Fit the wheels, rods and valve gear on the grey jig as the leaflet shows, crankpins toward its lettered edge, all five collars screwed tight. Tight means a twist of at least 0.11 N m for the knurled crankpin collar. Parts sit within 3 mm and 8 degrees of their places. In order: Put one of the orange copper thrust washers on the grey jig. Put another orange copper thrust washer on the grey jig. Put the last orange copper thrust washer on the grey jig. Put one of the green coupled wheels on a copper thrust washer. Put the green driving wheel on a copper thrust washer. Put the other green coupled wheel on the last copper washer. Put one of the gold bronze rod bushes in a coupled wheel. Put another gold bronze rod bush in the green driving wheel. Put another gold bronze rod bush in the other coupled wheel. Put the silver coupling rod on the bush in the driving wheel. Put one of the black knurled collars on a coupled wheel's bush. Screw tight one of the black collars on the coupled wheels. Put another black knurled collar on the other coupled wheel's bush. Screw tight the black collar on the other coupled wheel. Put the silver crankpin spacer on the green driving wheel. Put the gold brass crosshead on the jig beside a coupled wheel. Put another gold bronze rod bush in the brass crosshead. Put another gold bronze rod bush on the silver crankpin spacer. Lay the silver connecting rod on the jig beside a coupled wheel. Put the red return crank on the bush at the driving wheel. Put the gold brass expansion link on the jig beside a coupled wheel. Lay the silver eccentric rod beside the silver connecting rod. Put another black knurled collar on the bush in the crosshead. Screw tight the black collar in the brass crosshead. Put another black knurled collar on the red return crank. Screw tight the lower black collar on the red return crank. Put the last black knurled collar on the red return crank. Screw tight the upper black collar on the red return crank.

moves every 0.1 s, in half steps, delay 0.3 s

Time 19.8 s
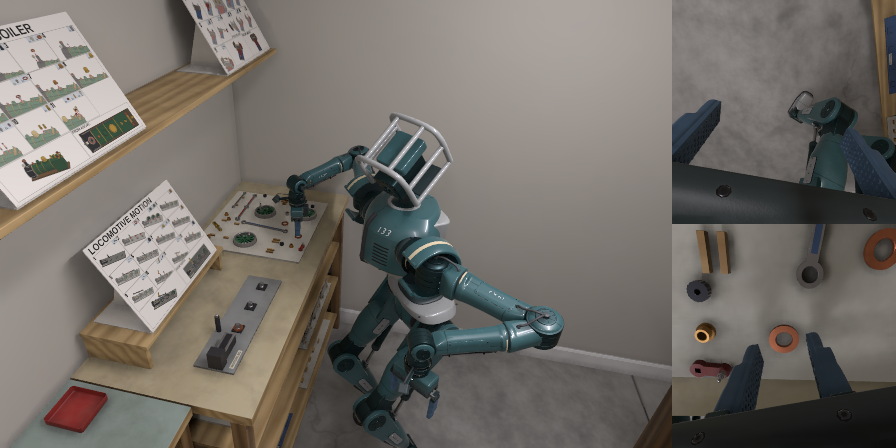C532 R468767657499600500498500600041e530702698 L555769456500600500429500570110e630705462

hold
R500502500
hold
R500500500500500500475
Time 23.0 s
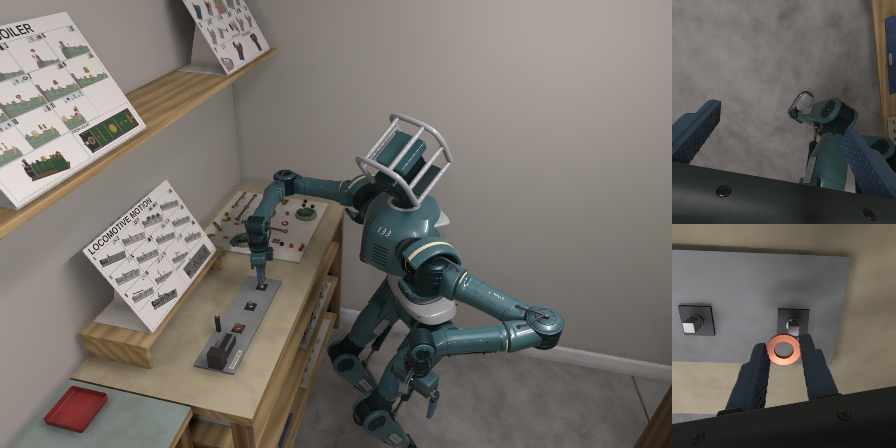C532 R440760571500600500498500600028e459706646 L555769456500600500429500570110e630705462

R479510447
R486516467
R494520484
R497516495
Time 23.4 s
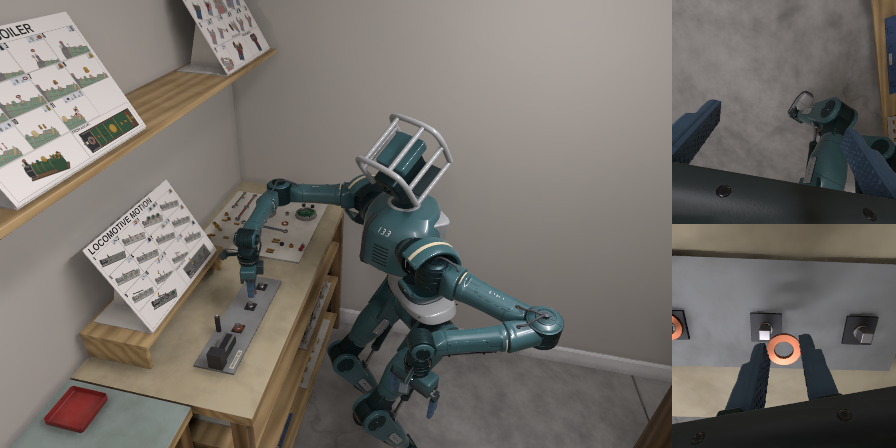C532 R435761553500600500498500600028e454706625 L555769456500600500429500570110e630705462

R498508499
hold
R500502500
hold
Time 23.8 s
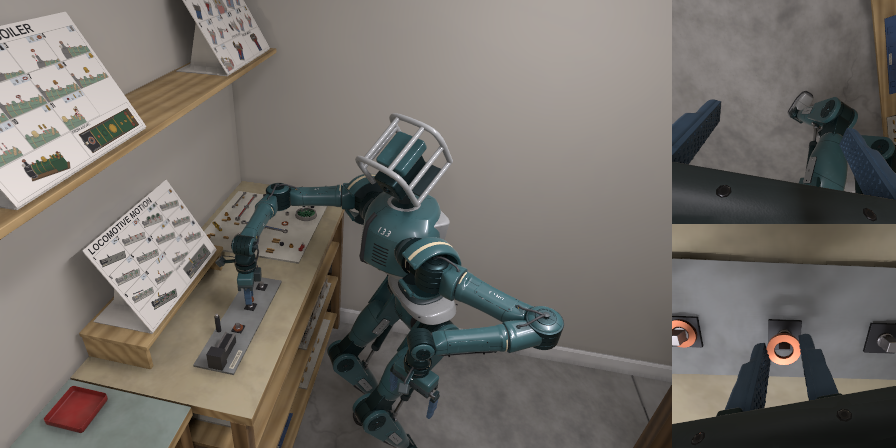C532 R434764551500600499497501600028e454707623 L555769456500600500429500570110e630705462

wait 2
R501502502
R501504502500502500500
R501508502
R502510501
R502512501
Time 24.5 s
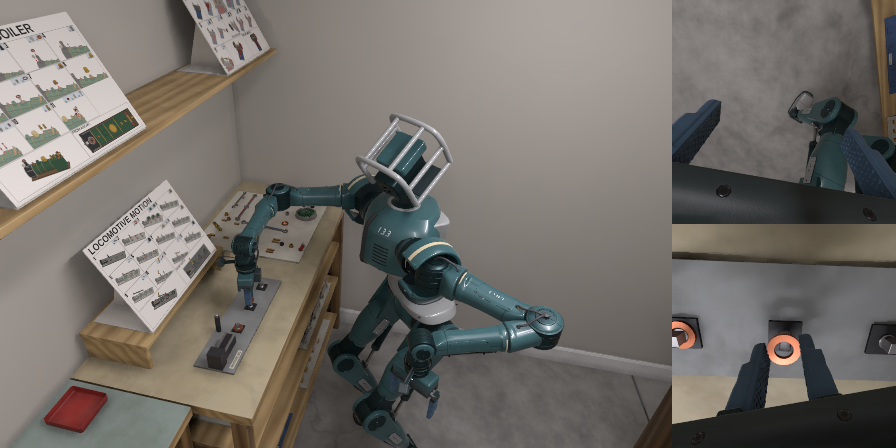C532 R434764551500600499498501600028e454708623 L555769456500600500429500570110e630705462

R500512500
R500512500
R500512500
R500512500
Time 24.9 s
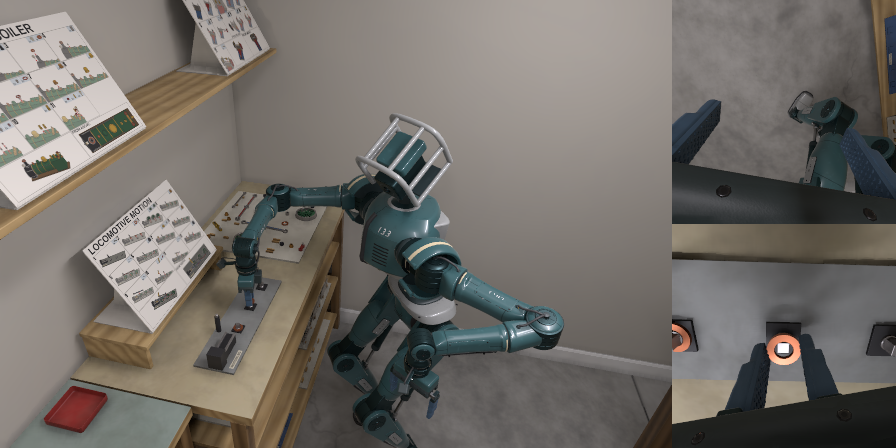C532 R434766551500600499498501600028e454709624 L555769456500600500429500570110e630705462

R500512500
R500512500
R500510500
R500510500
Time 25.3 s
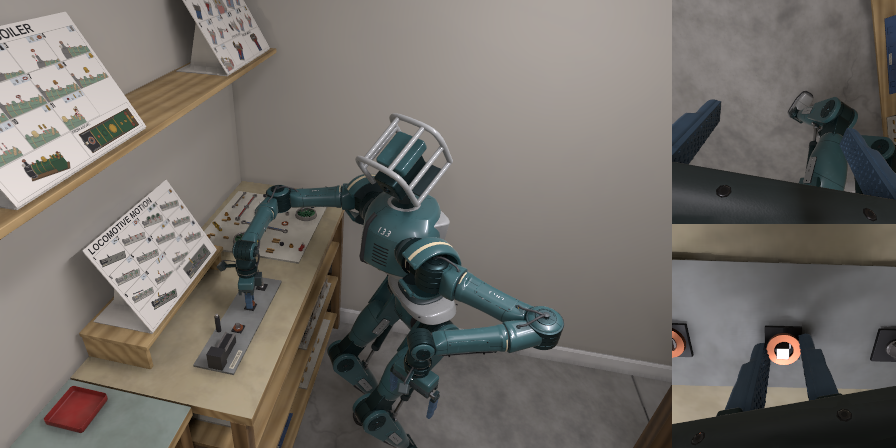C532 R434769551500600499498501600028e454710623 L555769456500600500429500570110e630705462

hold
hold
R500500500
hold
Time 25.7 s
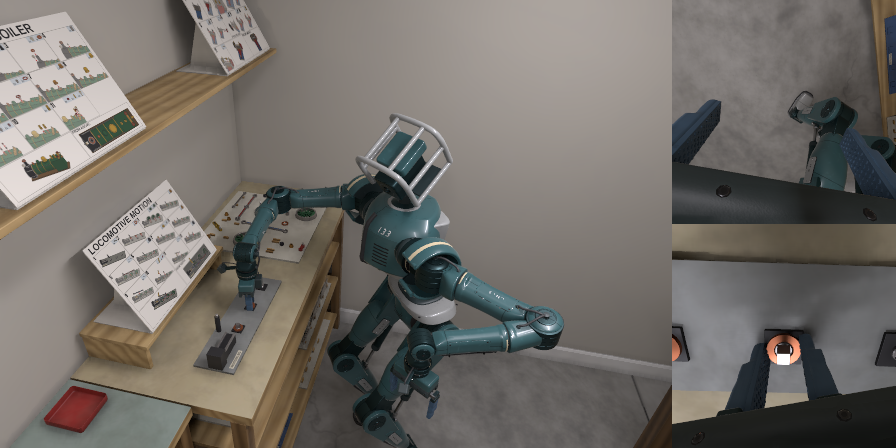C532 R434770551500600499498501600028e454711623 L555769456500600500429500570110e630705462

hold
hold
R500500500500500500514
R500500500500500500509
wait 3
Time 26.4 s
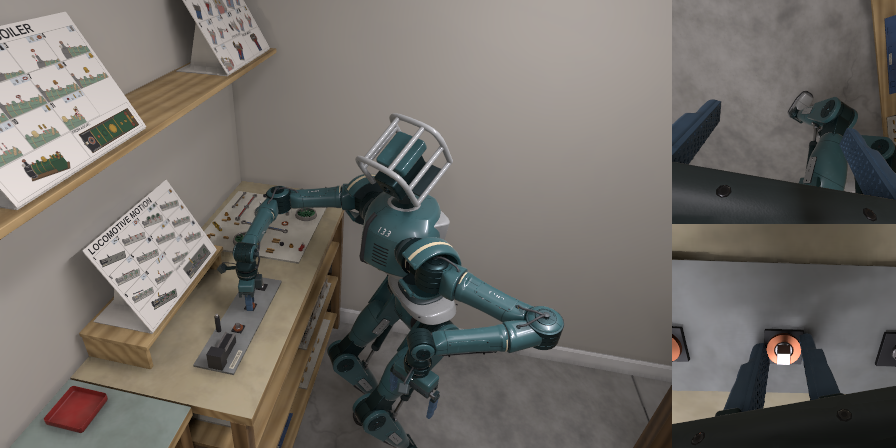C532 R434770551500600499498501600034e454711623 L555769456500600500429500570110e630705462

hold
R500492500
R501480504
R503458526
R507444552500502500504
R512452586500504500500
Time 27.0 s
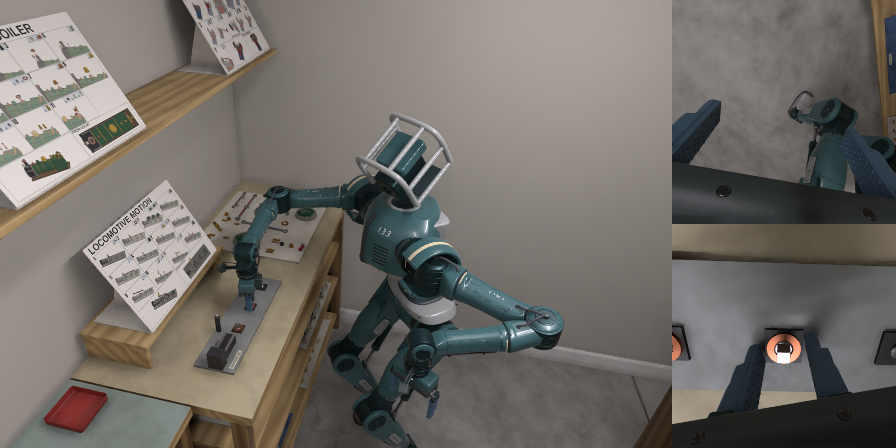C532 R434769551500600499498501600037e454710623 L555769456500600500429500570110e630705462

R519474615500506500500
R522492628501506498500
R521498630501506498500
R521500632502508499500
